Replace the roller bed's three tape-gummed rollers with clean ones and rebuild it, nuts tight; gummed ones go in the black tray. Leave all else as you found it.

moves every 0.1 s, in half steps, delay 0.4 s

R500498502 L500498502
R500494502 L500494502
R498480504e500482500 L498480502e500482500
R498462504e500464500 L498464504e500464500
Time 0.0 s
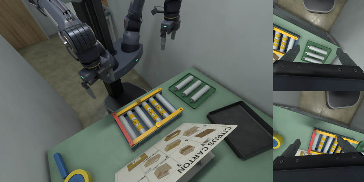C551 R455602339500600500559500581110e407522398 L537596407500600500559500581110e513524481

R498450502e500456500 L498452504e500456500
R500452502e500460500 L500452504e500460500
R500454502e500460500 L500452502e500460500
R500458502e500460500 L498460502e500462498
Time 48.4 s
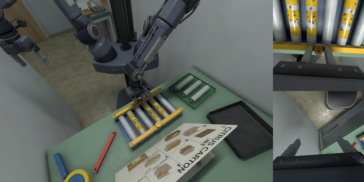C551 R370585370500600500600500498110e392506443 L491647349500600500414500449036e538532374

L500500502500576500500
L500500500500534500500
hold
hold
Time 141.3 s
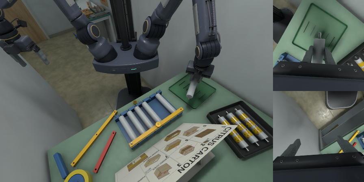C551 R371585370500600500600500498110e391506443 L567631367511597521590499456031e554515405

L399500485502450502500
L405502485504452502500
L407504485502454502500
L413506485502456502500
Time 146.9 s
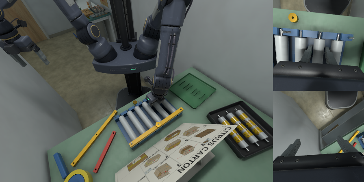C551 R370585370500600500600500498110e391506443 L512657351489598517584500554038e531530375

L498442500e503470534
L492446496500504498500e499474530
L474456487498512498500
L453466477498520498500
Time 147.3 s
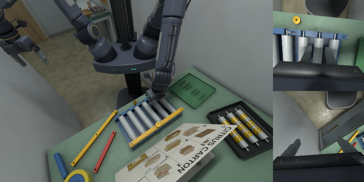C551 R370585370500600500600500498110e392506443 L512649351489598517584500554038e533525379

L441476472496524498500
L433482466496528498500
L429486464496530498500
L423490460494532498500
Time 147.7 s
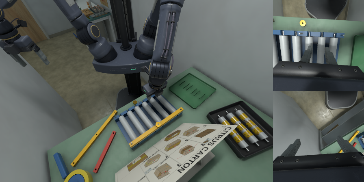C551 R371585370500600500600500498110e391506443 L508638349491598516588500548038e532520385

L421494458494534500500
L421496458494534500500
L417496459492534500500
L415498459492534500500
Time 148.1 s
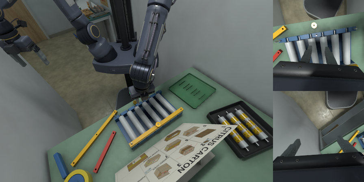C551 R370585370500600500600500498110e391506443 L493634341496599515596499528038e524521382

L417500457492534500500
L419502457494534500500
L417506459494534502500
L419510459492534502500
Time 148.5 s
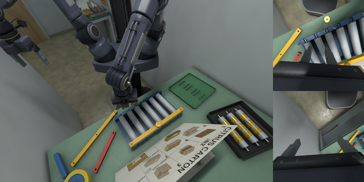C551 R370585370500600500600500498110e391506443 L475633331500599511600500503038e513527377

L423512460492532502500
L427518460494532502500
L431524464494528502500
L437532468494526504500
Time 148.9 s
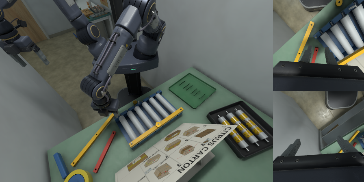C551 R370585370500600500600500498110e392506443 L456635321502600506597500476038e501537371

L449542474496522504500
L461550481496516502500
L478546489496510502500
L492534496
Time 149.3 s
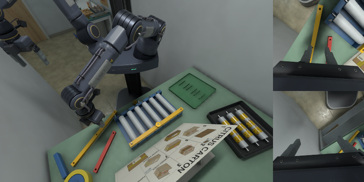C551 R370585370500600500600500498110e392506443 L440639312501600502589499455038e489551367

L500518500
L502504502500500500500
hold
L500498502
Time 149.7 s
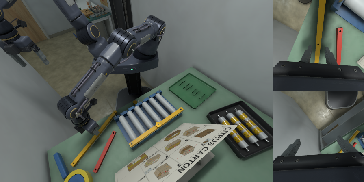C551 R370585370500600500600500498110e392506443 L432649309500600500584500445038e481565365

hold
hold
hold
hold
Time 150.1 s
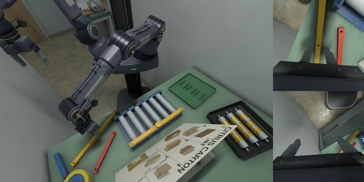C551 R370585370500600500600500498110e392506443 L432651308500600500584500445038e481567365

L504498502
L506498502
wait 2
L502500502
L502518502
L502536500
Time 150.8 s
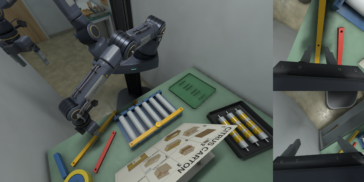C551 R370585370500600500600500498110e392506443 L432651308500600500584500445038e481567365

L502544500
L502540500
L502532502
L502524502
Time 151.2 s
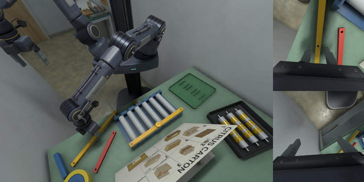C551 R370585370500600500600500498110e392506443 L432654308500600500584500445038e481568365

hold
L502502502
hold
hold
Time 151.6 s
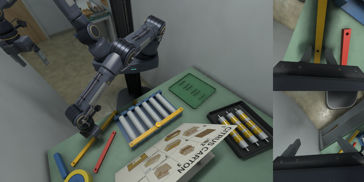C551 R370585370500600500600500498110e392506443 L432662308500600500584500445038e480574364

L500498502500500500462
hold
L502498504
hold
hold
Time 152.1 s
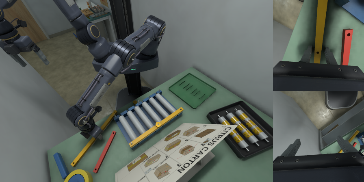C551 R370585370500600500600500498110e392506443 L432664308500600500584500445038e479575364

hold
L502494502
L502478502
L502458502
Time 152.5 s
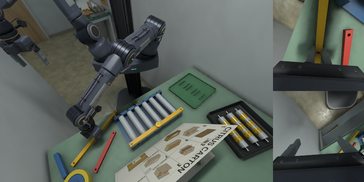C551 R370585370500600500600500498110e392506443 L432664308500600500584500445018e479575364

L502446502
L502442502
L502440502
L502442502
L500440502
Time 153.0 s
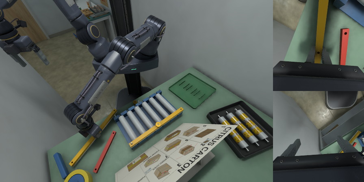C551 R370585370500600500600500498110e392506443 L432658308500600500584500445018e480572364

L504442504
L518446513500502500500
L533452523500506500500
L549460534500510500500
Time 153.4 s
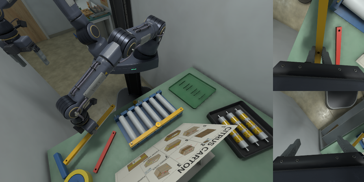C551 R370585370500600500600500498110e392506443 L432645308500600500584500445018e481565365

L561472544500512500500
L572480550500514500500
L576486554502516500500
L580490558502516500500
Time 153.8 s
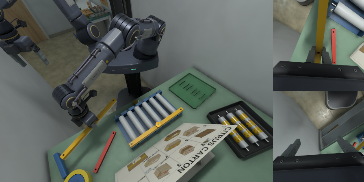C551 R370585370500600500600500498110e392506443 L437635311500600499582500442018e485553367

L584494559500516500500
L584496559500516500500e569454524
L584498559502518498500
L578502556502516498500
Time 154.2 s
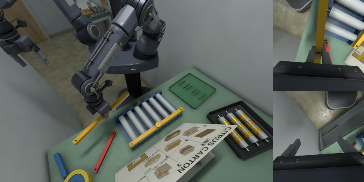C551 R370585370500600500600500498110e392506443 L450631321500600499576500435018e499537371

L574506554500514500500
L570508550500514500500
L563510546502514500500
L555516538502512500500
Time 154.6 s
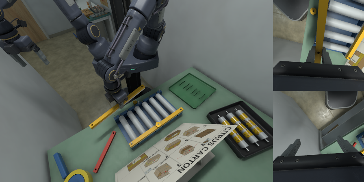C551 R370585370500600500600500498110e391506443 L470631335500600500566500424018e514526378

L547522533500508500500
L533526525500506500500
L521530517500504498500
L512530510
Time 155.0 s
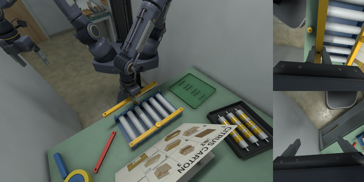C551 R370585370500600500600500498110e391506443 L483633344500600500558500419018e524520383

L504526504
L502514502
L502504502
hold
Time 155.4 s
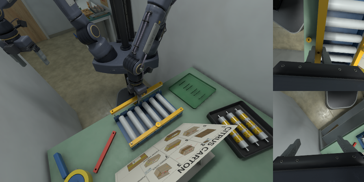C551 R370585370500600500600500498110e391506443 L490639349500600500554500416018e527520384

hold
hold
hold
L500502502
L500508502500500502500
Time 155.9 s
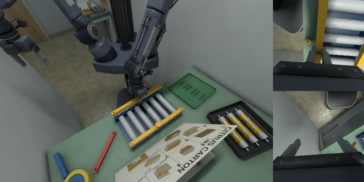C551 R370585370500600500600500498110e391506443 L491643350500600500554500416018e526522382

L500510502
L502510502
L502510502500502500500
L502510502
L502510502
L502508502
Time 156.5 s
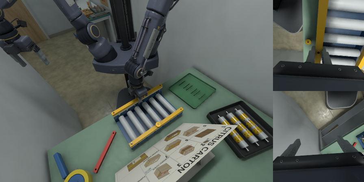C551 R370585370500600500600500498110e391506443 L491645350499600500554500416018e526523381

L502508502
L502510502
L502510502
L502510502
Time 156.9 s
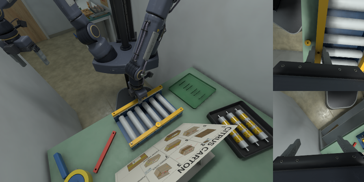C551 R370585370500600500600500498110e391506443 L491647350499600500553500415018e525524379

L502510502
L502510502
L502510502
L502510502
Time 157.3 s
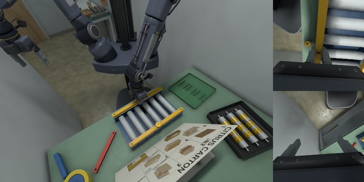C551 R370585370500600500600500498110e391506443 L491650350499600500553500415018e524525378

L502508502
L502504502
hold
L502500502
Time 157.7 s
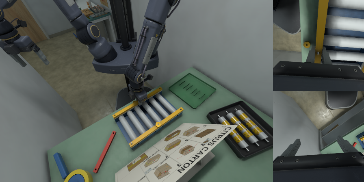C551 R370585370500600500600500498110e391506443 L491652350499600500553500415018e523527376

hold
L502500502500500500520
hold
hold
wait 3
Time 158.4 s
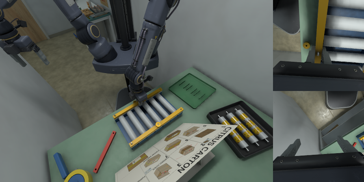C551 R370585370500600500600500498110e391506443 L491654350500600500553500415018e522528375

hold
L500484502
L500464502
L500448502
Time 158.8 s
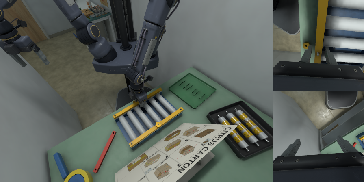C551 R370585370500600500600500498110e391506443 L491654350500600500553500415038e522528375

L502444502500498500500
L498452504500480500500
L494462508500456500500
L492476512500438500500
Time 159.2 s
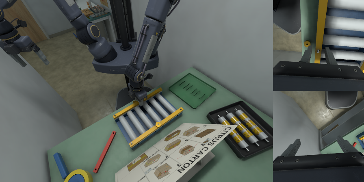C551 R370585370500600500600500498110e391506443 L491649350500600500553500415038e523526377

L490484514500428500500
L490492514500426500500
L490496512500426500500
L490498512500426500500
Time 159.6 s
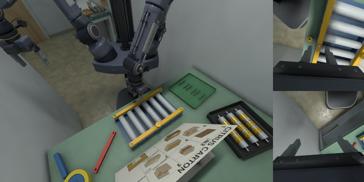C551 R370585370500600500600500498110e391506443 L490639351500600500571500429038e525520384

L490500514500426500500
L490502514500426500500
L490504514500426500500
L490508514498426500500
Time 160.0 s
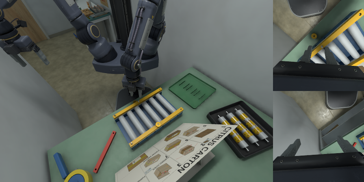C551 R370585370500600500600500498110e391506443 L488638353500600500596500472038e519516388

L492512514498428500500
L494528510500446500500
L496546506500466500500
L498548504500484500500
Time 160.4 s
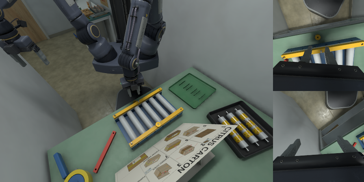C551 R370585370500600500600500498110e391506443 L485639356500600500594500535038e511515391

L502540504
L502526502
hold
hold
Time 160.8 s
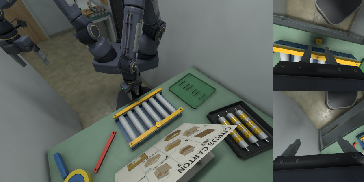C551 R370585370500600500600500498110e391506443 L483645358501600500576500565038e502517390

hold
L502518502500500502500
L502538504
L502546504
L500540502
